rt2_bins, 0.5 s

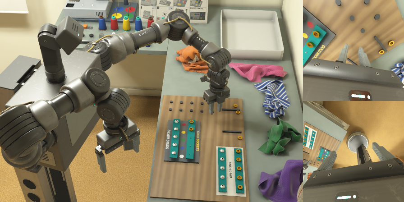R 372 -212 456, 0 0 -100, -50 -86 0, 110. L 509 497 70, 0 0 -100, 69 72 0, 31. Base. Camera 790 -994 1452, -28 70 -66, 94 35 -3

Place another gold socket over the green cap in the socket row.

0 128 128 128 128 128 128 0 171 199 126 128 128 58 182 128 128 128
